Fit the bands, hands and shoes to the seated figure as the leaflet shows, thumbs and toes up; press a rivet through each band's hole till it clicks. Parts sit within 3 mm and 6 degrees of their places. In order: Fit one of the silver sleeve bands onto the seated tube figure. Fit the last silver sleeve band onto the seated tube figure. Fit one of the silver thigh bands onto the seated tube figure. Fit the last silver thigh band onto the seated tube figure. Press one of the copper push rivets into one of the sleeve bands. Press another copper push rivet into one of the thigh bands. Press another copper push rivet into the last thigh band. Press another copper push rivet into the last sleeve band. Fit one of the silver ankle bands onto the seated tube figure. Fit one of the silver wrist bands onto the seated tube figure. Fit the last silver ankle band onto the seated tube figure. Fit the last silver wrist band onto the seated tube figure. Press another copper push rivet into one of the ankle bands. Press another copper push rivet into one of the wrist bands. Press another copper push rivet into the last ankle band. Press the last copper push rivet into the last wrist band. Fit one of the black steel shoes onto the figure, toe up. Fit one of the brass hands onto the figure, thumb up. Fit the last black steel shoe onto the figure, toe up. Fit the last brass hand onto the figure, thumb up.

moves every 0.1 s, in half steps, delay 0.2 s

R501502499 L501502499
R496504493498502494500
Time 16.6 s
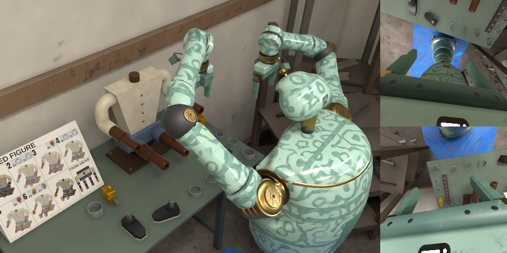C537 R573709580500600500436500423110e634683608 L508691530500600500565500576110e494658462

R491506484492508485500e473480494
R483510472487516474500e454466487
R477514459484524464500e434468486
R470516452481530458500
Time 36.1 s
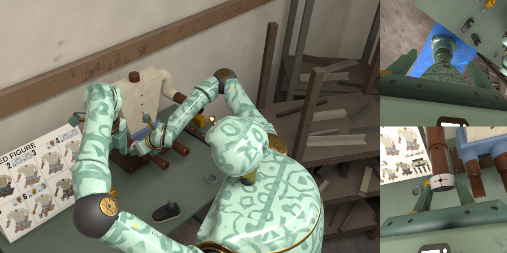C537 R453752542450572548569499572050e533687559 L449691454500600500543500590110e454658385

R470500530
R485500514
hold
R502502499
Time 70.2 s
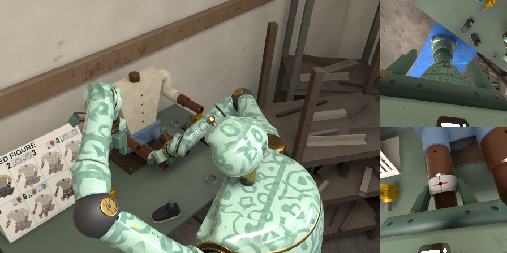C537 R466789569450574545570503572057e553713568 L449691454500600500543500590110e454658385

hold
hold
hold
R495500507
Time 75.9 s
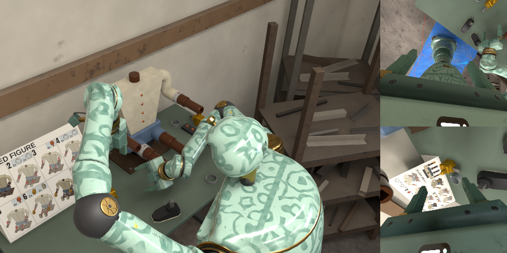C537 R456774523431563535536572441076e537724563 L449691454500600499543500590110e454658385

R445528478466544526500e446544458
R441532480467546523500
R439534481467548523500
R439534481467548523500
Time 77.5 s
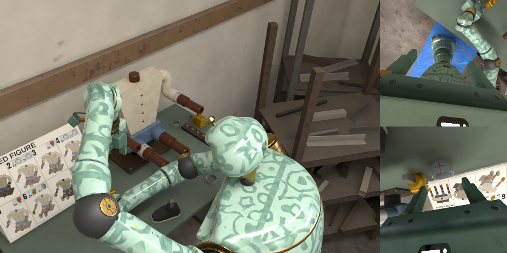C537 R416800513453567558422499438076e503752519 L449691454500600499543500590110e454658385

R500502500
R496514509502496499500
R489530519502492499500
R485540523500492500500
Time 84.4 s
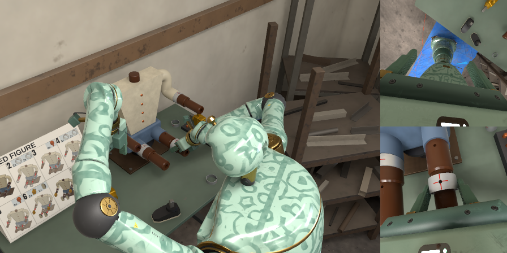C537 R490789588452575546570501572057e582716566 L449691454500600500543500590110e454658385

R497502504
R494504505
R492504506
R493504508
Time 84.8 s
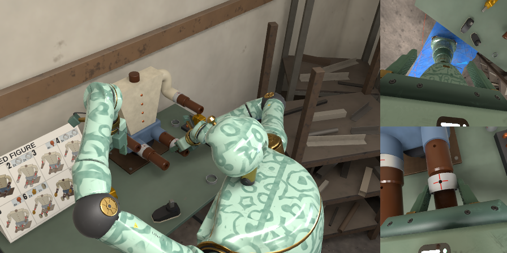C537 R489789589452575546570501572057e582716566 L449691454500600500543500590110e454658385

R493502508
R492500506498500501500
R492500506
R496502504
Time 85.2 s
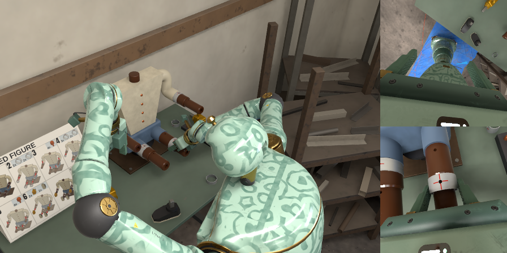C537 R488789591452575546570501572057e580717567 L449691454500600500543500590110e454658385

hold
hold
R500500500
R493500508
R482502518
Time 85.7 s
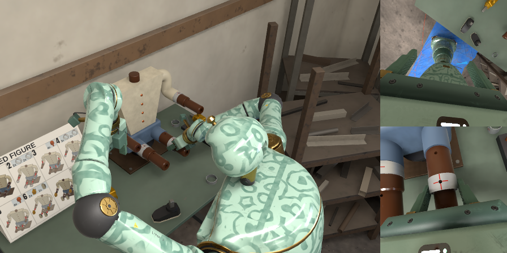C537 R487789592452575545570502572057e579717567 L449691454500600500543500590110e454658385

R473502527
R467500532502500499500
R470500530
R478500522
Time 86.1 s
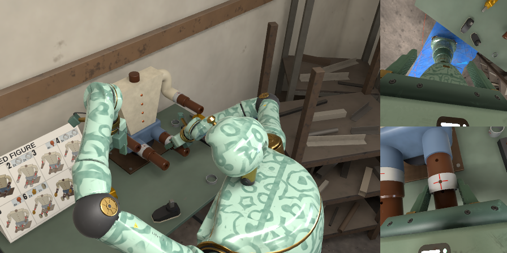C537 R483789595452575545570502572057e576718567 L449691454500600500543500590110e454658385

R484500517
R487500513
R493502508
hold
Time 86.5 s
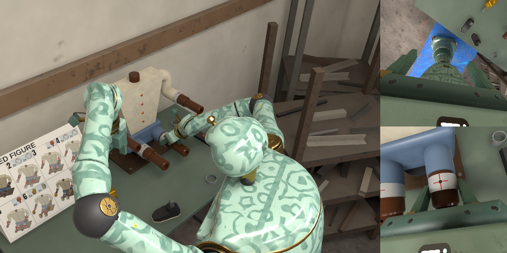C537 R478789600452575545570501572057e571719568 L449691454500600500543500590110e454658385

hold
R498502501
R498502501500500500519
hold
hold
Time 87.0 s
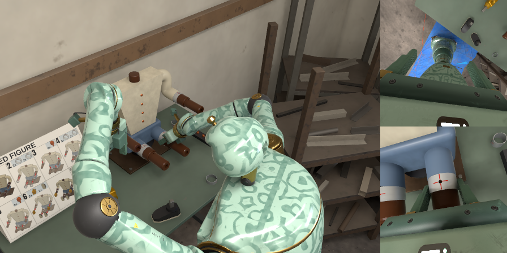C537 R477789601452575545570501572057e570719568 L449691454500600500543500590110e454658385

R502502499
hold
R510490493
R518474482
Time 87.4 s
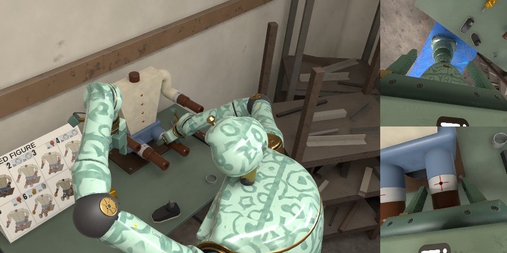C537 R476789601452575545570501572076e569719568 L449691454500600500543500590110e454658385

R526460476
R530456471
R521468479
hold
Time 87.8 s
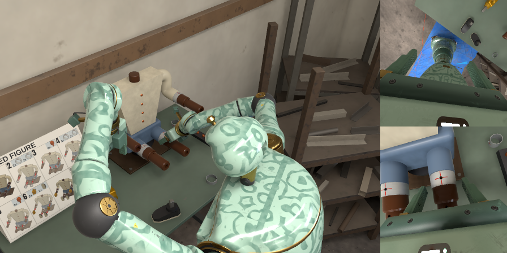C537 R480784598452575545570501572076e575717568 L449691454500600499543500590110e454658385

hold
hold
R519494493495504498500
R540484487489510496493
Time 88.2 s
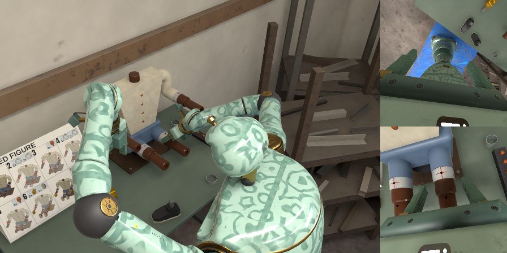C537 R482779596452575545570501572076e578716567 L449691454500600500543500590110e454658385

R568480489486516494500
R589480494482522491484
R606482510479526488500
R613488524476526487483
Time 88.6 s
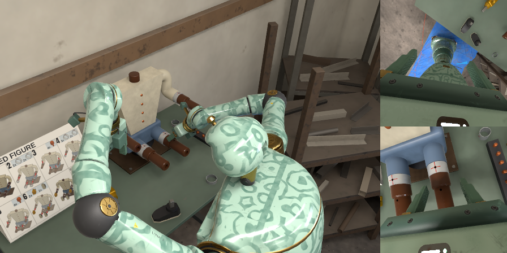C537 R490776594457579543574504567069e584714566 L449691454500600500543500590110e454658385

R615508534472524485500
R613528538471522481489
R604550538468522480500
R597564534467522478500
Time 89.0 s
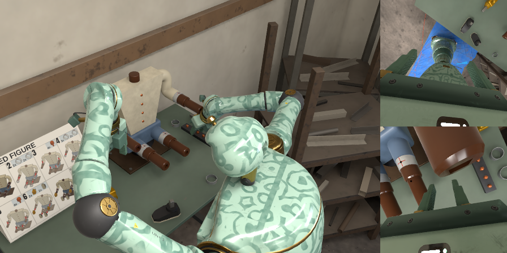C537 R513774598472589535585507552036e598710561 L449691454500600500543500590110e454658385

R589574532467520478500
R584576530469518482500
R571570525472516485500
R554560520480512487500
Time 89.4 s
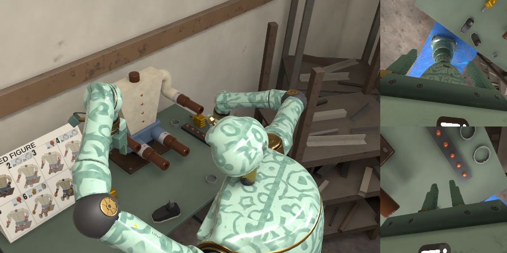C537 R534787606490598515593504536025e598710560 L449691454500600500543500590110e454658385

R533550513489506492500
R516540505
R504522500
R500508500
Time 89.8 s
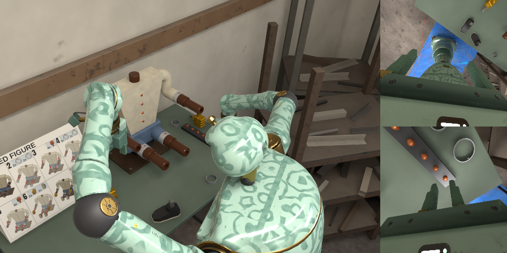C537 R546800611499600500596501528025e591713563 L449691454500600500543500590110e454658385

R500502500
hold
R500504500500502500500
R501516497
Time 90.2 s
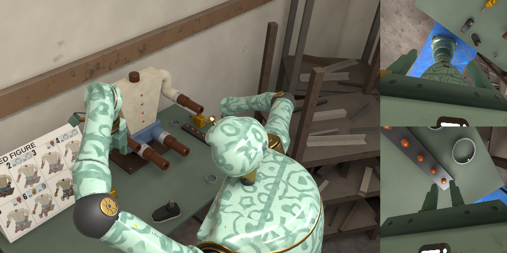C537 R546803611499600500596501528025e590714564 L449691454500600500543500590110e454658385

R500528496
R500530496
R499528498501502502500
R500522500
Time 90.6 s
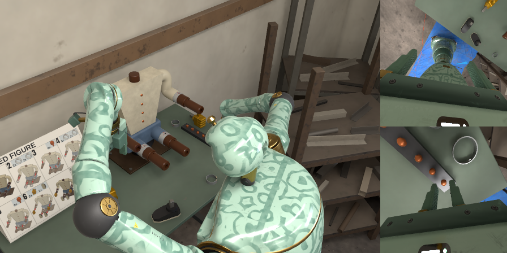C537 R546807610499600500596501527025e589715564 L449691454500600500543500590110e454658385

R502514499
R500508500
hold
hold
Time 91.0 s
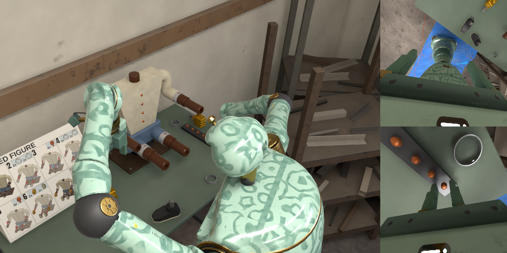C537 R546811610499600500597501526025e588716565 L449691454500600500543500590110e454658385

R502500499500500500484
hold
hold
R500502500
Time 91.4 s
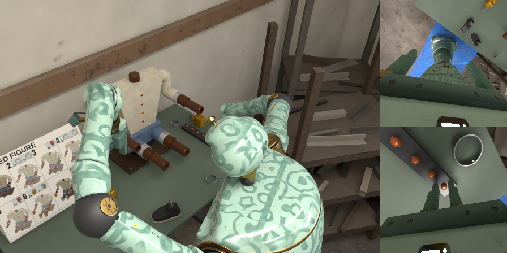C537 R546811610499600500597501526012e587716565 L449691454500600500543500590110e454658385

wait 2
R500482500
R502458499
R511434499498496501500
R522418500496494502500
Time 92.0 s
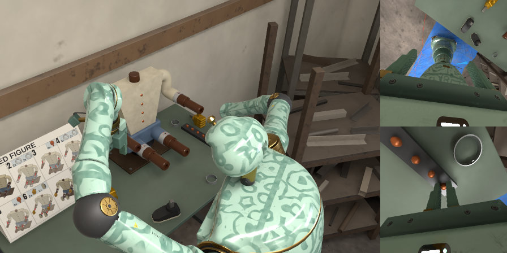C537 R546809610499600500597501526012e588715564 L449691454500600499543500590110e454658385

R531402500496492502500e553480476 Le502498499
R538394499496490500500
R541392497496488500500
R542390499497488499500
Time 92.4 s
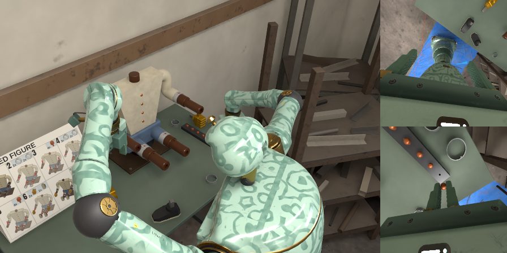C537 R550792611498600499595502530012e597710561 L449691454500600499543500590110e454658385

R542388499497488499500
R541390497499488498500
R541390497499486498500
R539390498499486498500e513490489
